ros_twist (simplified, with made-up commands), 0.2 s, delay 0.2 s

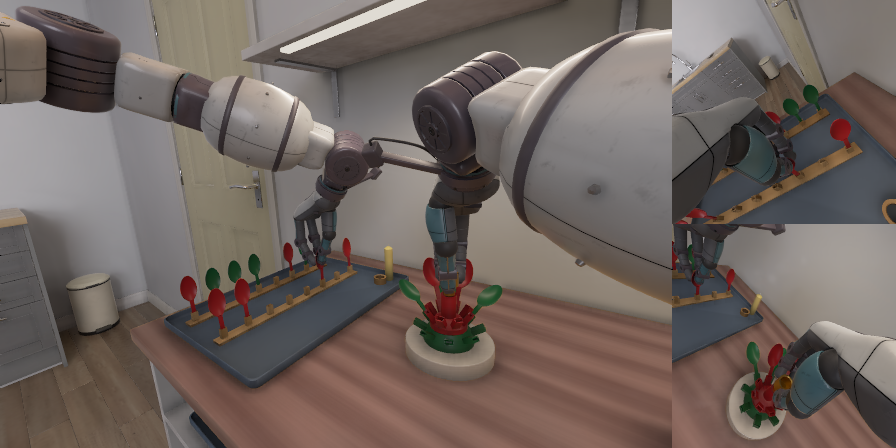R 784 51 130, 0 0 -100, 93 37 0, 17, tips 22 39 152, 33 77 154, 8 76 153. L 833 388 83, 0 0 -100, 5 -100 0, 0, tips 21 -50 153, 34 -63 154, 8 -63 154. Base. Camera 348 -147 323, 70 68 -23, 68 -73 -7

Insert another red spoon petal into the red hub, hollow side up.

right_twist: {linear: {x: 0.000, y: 0.000, z: 0.000}, angular: {x: 0.00, y: 0.00, z: 0.00}}
right_gripper: {position: 0.002}
right_thumb: {thumb_x: 0.000, thumb_y: 0.000, thumb_z: 0.000}
right_index: {index_x: 0.000, index_y: 0.000, index_z: 0.000}
right_middle: {middle_x: 0.000, middle_y: 0.000, middle_z: 0.000}
left_twist: {linear: {x: -0.003, y: -0.015, z: 0.109}, angular: {x: -0.09, y: -0.01, z: 0.00}}
left_gripper: {position: 0.000}
left_thumb: {thumb_x: 0.000, thumb_y: 0.000, thumb_z: 0.000}
left_index: {index_x: 0.000, index_y: 0.000, index_z: 0.000}
left_middle: {middle_x: 0.000, middle_y: 0.000, middle_z: 0.000}
cmd_vel: {linear: {x: 0.000, y: 0.000}, angular: {z: 0.00}}
